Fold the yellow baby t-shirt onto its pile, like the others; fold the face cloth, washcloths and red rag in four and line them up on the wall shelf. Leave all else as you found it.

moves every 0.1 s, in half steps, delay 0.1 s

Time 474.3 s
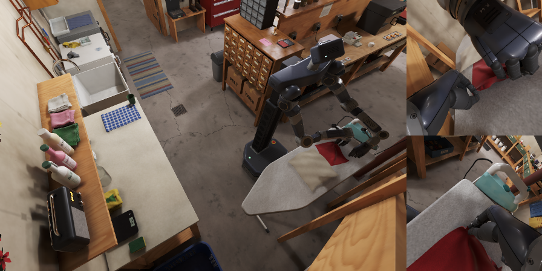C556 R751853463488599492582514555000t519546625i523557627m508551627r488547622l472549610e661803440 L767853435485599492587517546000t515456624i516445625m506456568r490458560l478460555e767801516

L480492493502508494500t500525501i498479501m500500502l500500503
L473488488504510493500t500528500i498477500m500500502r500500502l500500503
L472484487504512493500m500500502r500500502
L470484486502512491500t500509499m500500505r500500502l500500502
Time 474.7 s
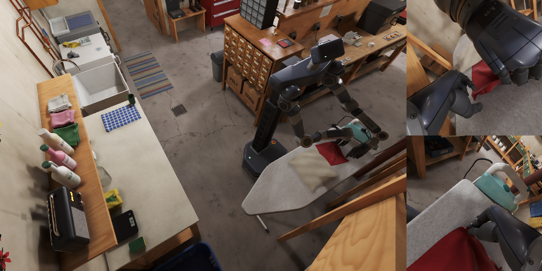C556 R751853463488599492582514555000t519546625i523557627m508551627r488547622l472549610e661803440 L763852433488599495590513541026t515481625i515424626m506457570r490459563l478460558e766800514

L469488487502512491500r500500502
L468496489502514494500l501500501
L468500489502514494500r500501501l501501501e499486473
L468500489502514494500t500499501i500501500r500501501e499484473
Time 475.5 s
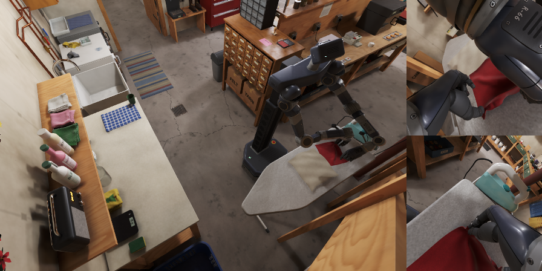C556 R751853463488599492582514555000t519546625i523557627m508551627r488547622l472549610e661803440 L753850429496600499597504524032t515486625i515420625m506457575r490460566l479461560e765796506

hold
hold
hold
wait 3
L496508505
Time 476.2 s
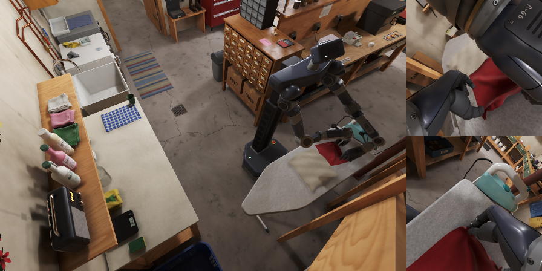C556 R751853463488599492582514555000t519546625i523557627m508551627r488547622l472549610e661803440 L752850428497600499597504523032t515486625i515421625m506457575r490460566l479461560e765796505

L495518509
L495524512
L495522509
L496512505
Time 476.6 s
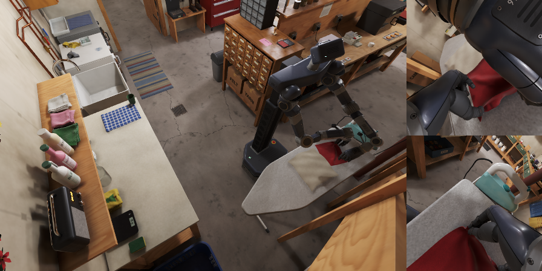C556 R751853463488599492582514555000t519546625i523557627m508551627r488547622l472549610e661803440 L752855430497600499597504523032t515486625i515421625m506457575r490460566l479461560e764798506

hold
L496498502503500500500
hold
hold
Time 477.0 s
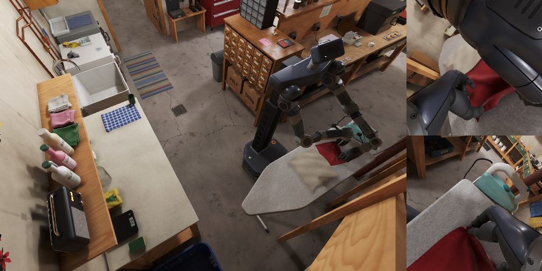C556 R751853463488599492582514555000t519546625i523557627m508551627r488547622l472549610e661803440 L751856430497600500597503523032t515486625i515421625m506457575r490460566l479461560e763798506

hold
L499500502
L499502502
hold
L496500502
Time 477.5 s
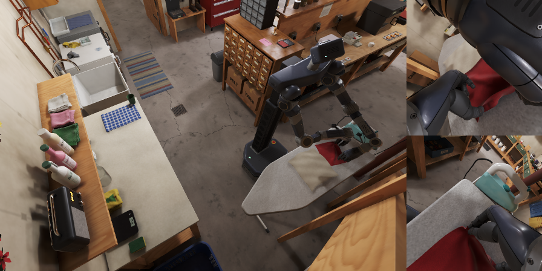C556 R751853463488599492582514555000t519546625i523557627m508551627r488547622l472549610e661803440 L752856430497600500597503523032t515486625i515421625m506457575r490460566l479461560e763798506

L496502502
hold
L499502502
L499502502
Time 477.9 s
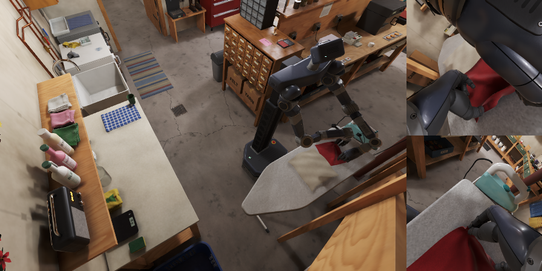C556 R751853463488599492582514555000t519546625i523557627m508551627r488547622l472549610e661803440 L751857430497600500597503523032t515486625i515421625m506457575r490460566l479461560e763798506

hold
L496500502
L496502502t501495499i501505499m500500499l500500499
Lt500497500i500504500
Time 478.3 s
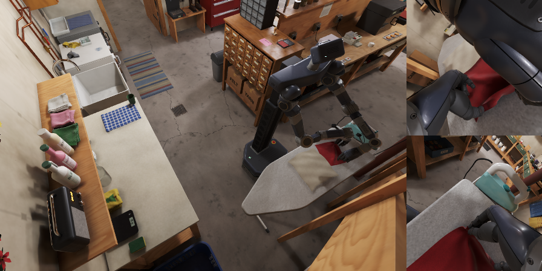C556 R751853463488599492582514555000t519546625i523557627m508551627r488547622l472549610e661803440 L751857430497600500597503523032t515486625i515421625m506457575r490460566l479461560e763798506

Lt500495500i500505500
L497500500t501488499i501511499m500500497r500500498l500499498
L497502500t500499500i500499500m500500501r500500501l500500501
Lt500500499i500499500r500500501
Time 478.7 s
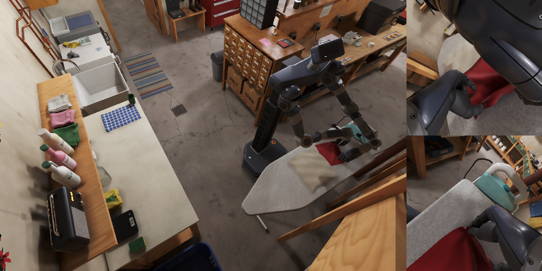C556 R751853463488599492582514555000t519546625i523557627m508551627r488547622l472549610e661803440 L752858430497600500597503523020t515478624i516430625m507456572r490460565l478461558e763798506

L496504502t499503500i499496501
Lt500501500
L499502502t500496500i500505499m500500499r500500499l501500499
Lt500498501i500504500m499500500r500501500l501500500
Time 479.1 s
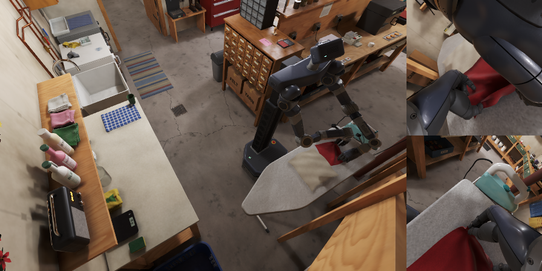C556 R751853463488599492582514555000t519546625i523557627m508551627r488547622l472549610e661803440 L751858430497600500597503523023t515479624i515426626m507457575r490460566l478461560e763798506

Lt500497500i500505499m500500499r500500499l500500499
Lt500489498i501511498m500500497r500500498l500499498
Lt500497500i500503500m500499500r500499500l500499500
Lt500492499i500505499m500500499r500500499l500500499
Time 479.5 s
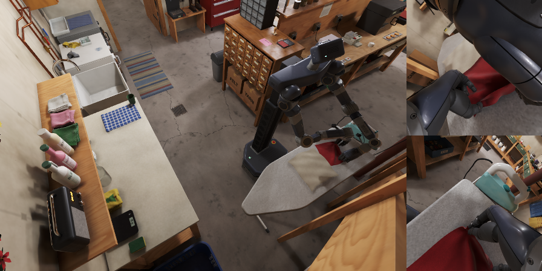C556 R751853463488599492582514555000t519546625i523557627m508551627r488547622l472549610e661803440 L752858430497600500597503523017t515477624i515433625m506457573r490460565l479461559e763798506

L496502502t500501501i500497501m500500502r500500501l500500501
Lt500495499i500504499m500500499r500500499l500500499
Lt501492499i501507499m500500497r500500497l501500497
Lt501491498
Lt501492498i501506499m500500497r500500497l501499498
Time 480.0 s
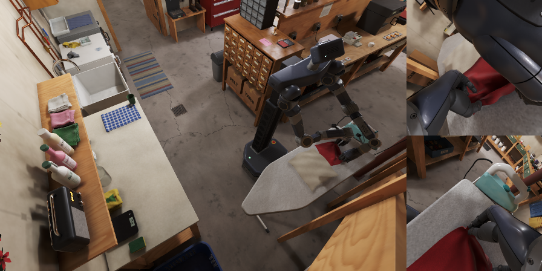C556 R751853463488599492582514555000t519546625i523557627m508551627r488547622l472549610e661803440 L752858430497600500597503523009t515472624i516438624m506456572r490459564l479461558e763798506

Lt500494499i500504499m500500497r500500497l501499498
L496502502t500497500i500502500m500500497l500500498
Lt500499501i500500501m500500497r500500497l500500498
Lt500501501i500498501m500500497r500499498l500499498
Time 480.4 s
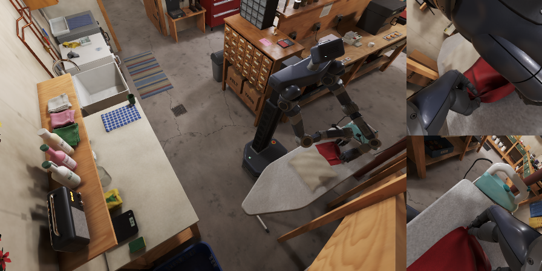C556 R751853463488599492582514555000t519546625i523557627m508551627r488547622l472549610e661803440 L751858430497600500597503523000t516465622i517444623m507456567r490460560l479460554e763798506

Li499498501m500499499l500499499
L499504502t500502501i499497501m500500501r500500501l500500501
Lt499502501i499496501m500500509r500501508l500502507
Lt499504502m500500505r500501505l500501504
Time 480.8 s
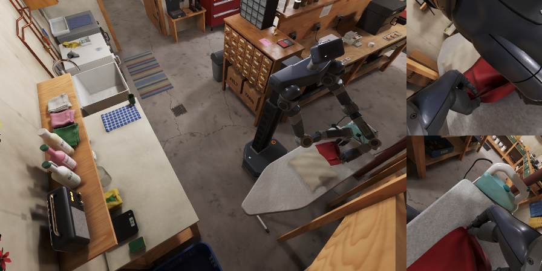C556 R751853463488599492582514555000t519546625i523557627m508551627r488547622l472549610e661803440 L751858430497600500597503523001t516465623i516441625m507456566r490459559l479460554e763798506

L497502503t499500501i500501501m500500506r500500505l500501505
Lt499498501i500503501
L499504502t499497500i500504500
Lt500496500i501507499
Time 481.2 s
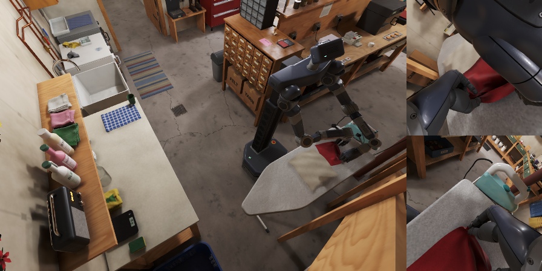C556 R751853463488599492582514555000t519546625i523557627m508551627r488547622l472549610e661803440 L751858430497600500597503523001t515464624i516441626m507457574r491460565l478461560e763798506

L497502500t500495500i501507500
hold
Lt500495500i501506499
hold
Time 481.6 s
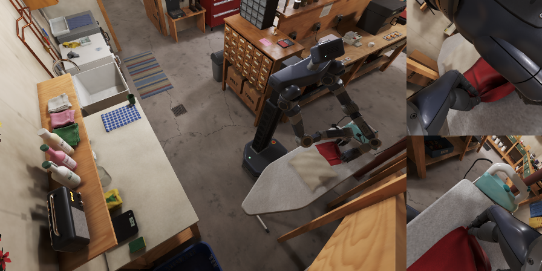C556 R751853463488599492582514555000t519546625i523557627m508551627r488547622l472549610e661803440 L752858430497600500597503523000t516462625i516447626m507457574r491460566l478461560e763798506

Lt500489496i502511496m500500499r500500499l501500499
Lt501480492i503520492m500500497r500500497l501500497
L496502502t502474489i505526488
Lm500500497r500500497l501500497
L497502503m500500497r499500497l501500497
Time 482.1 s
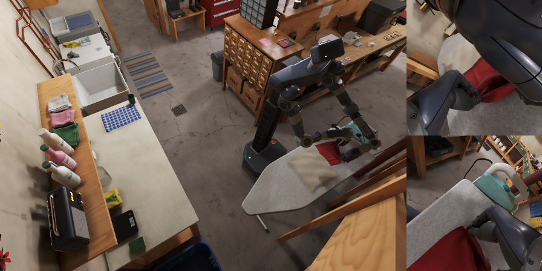C556 R751853463488599492582514555000t519546625i523557627m508551627r488547622l472549610e661803440 L751858430497600500597503523000t516462625i517449626m507457571r491460563l479461557e763798506

Lm500500497
Lm500500497r500500497l500500498
L497504500m500500497r500499497l500500498
Lm500500497l500500498
Lm500500497r500499498l500499498
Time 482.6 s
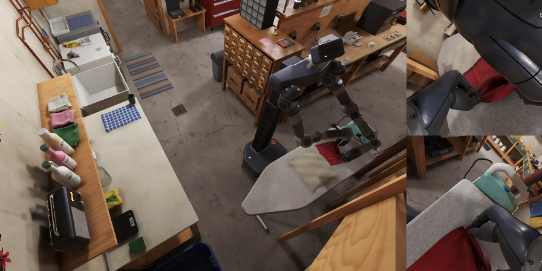C556 R751853463488599492582514555000t519546625i523557627m508551627r488547622l472549610e661803440 L751858430497600500597503523000t516462625i517449626m507456567r490460559l479461554e763798506

Lr500499498
Lm500499498l500499499
Lr499499499l500499499
Lm500499499r499499499l500499499
L502500504499500502500l500499499
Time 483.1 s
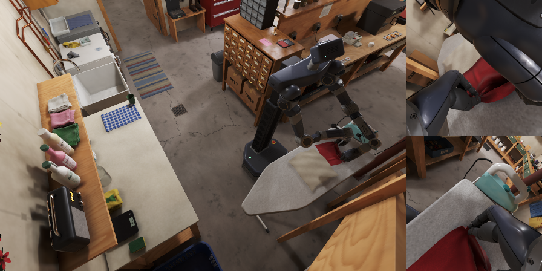C556 R751853463488599492582514555000t519546625i523557627m508551627r488547622l472549610e661803440 L751858430497600500597503523000t516462625i517449626m507456563r490458556l478459551e763798506

L506494505499498502500r500499499
R500498500 L511488506497494503500l500499500
R502498501 L515482507497492503500
R502498504500498497500 L521484509497492503500
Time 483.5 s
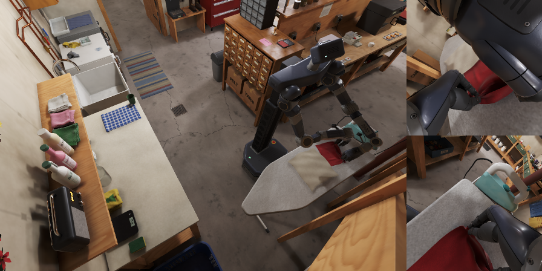C556 R752853463488599492582514555000t519546625i523557627m508551627r488547622l472549610e661802440 L753856431495600499597505526000t516462625i517449626m507455563r490457556l478458551e763799507

R502498504 L522488511497492503500
R502498501500500500500 L524492509497490503500
R503498503 L522494508499490504500
R503498503 L524494509499490504500
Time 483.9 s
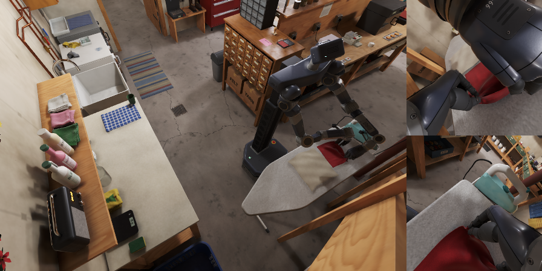C556 R753853463489599492582514556000t519546625i523557627m508551627r488547622l472549610e662802440 L759854432493600497594508532000t516462625i517449626m507455563r490457556l478458551e765799511

R503498503 L524492509499492504500
R502498504 L524492509497492503500
R502498504 L524494509497490503500
R505496504 L522496511500490503500
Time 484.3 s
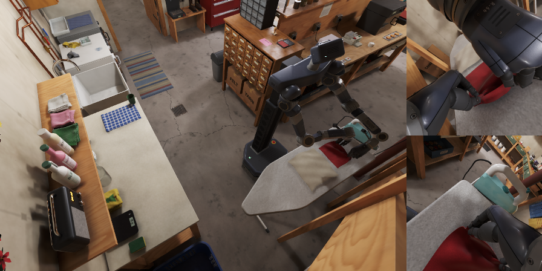C556 R754853464489599492582514556000t519546625i523557627m508551627r488547622l472549610e663802440 L764853434490599495592512538000t516462625i517449626m507455563r490457556l478458551e766799513

R505496504 L521496512500492503500
R505496504 L523496514499492502500
R506494505 L521496515500492500500
R508494506 L521496515500492500500
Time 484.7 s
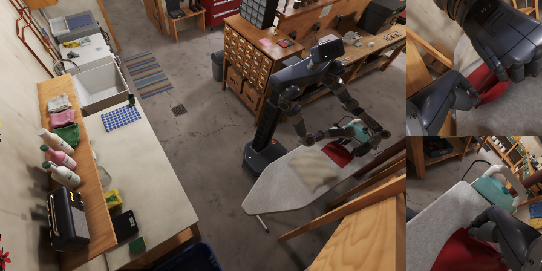C556 R755852464489599492582514556000t519546625i523557627m508551627r488547622l472549610e665801441 L770852436488599494589514544000t516462625i517449626m507455563r490457556l478458551e767799515

R506496505 L520496514500492500500
R503496503 L515498510500494500500
R502496501 L509498508500496500500
L505498504
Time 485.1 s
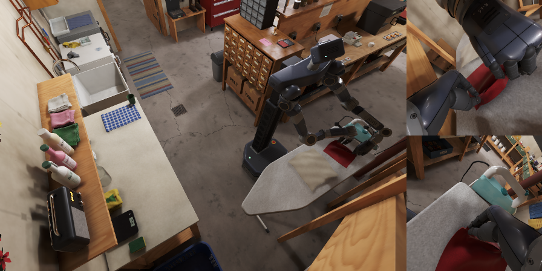C556 R757851465489599492582514556000t519546625i523557627m508551627r488547622l472549610e667800441 L774852438488599493586514548000t515462625i517449626m507455563r490457556l478458551e768800518

R499498502
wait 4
L496498502
L494496501
hold
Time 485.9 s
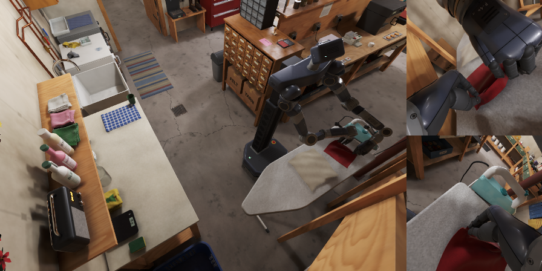C556 R758851465489599492582514556000t519546625i523557627m508551627r488547622l472549610e667800441 L775852439488599493586514549000t515462625i517449626m507455563r490457556l478458551e768800518

L496498502
hold
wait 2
R496490502501500498500 L499492502
R497480503 L499482502500498497500
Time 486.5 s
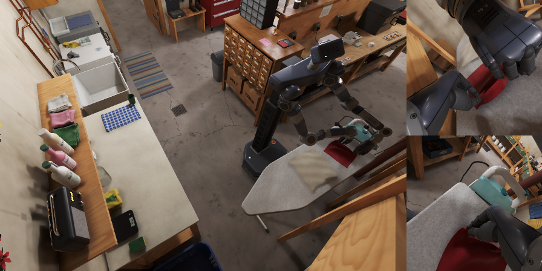C556 R758851465489599492582514556000t519546625i523557627m508551627r488547622l472549610e667800441 L775852439488599493586514549000t515462625i517449626m507455563r490457556l478458551e768800518

R499468504503502497500 L497472503e511492509
R499460504503502497500 L499468504503498497500e512490507
R497458503503502497500 L501464506503498497500
R499458504503502497500 L499464504503498497500
